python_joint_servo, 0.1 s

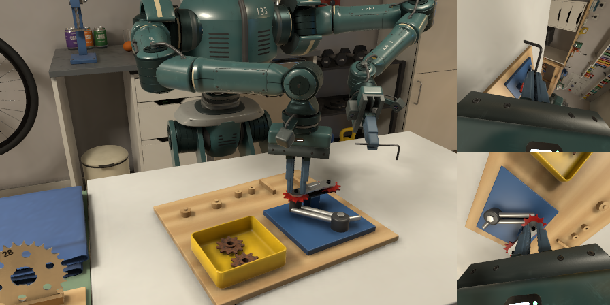R joints 84 10 -84 60 -98 91 82, 567 -47 885, 0 0 -100, -54 -84 0, 14. L joints 104 57 -126 126 9 -40 4, 515 160 926, 80 -35 -49, 45 -19 87, 3. Torso joints 347. Base. Camera 1187 -393 1271, -87 29 -41, 32 95 -1
right.servo_j([1.458, 0.175, -1.459, 1.051, -1.715, 1.594, 1.434])
right.gripper.move(0.014)
left.servo_j([1.813, 0.993, -2.201, 2.196, 0.161, -0.691, 0.065])
left.gripper.move(0.003)
torso.move(0.347)
base.move(0.000, 0.000, 0.000)

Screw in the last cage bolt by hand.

right.servo_j([1.467, 0.178, -1.476, 1.050, -1.699, 1.584, 0.917])
left.gripper.move(0.000)
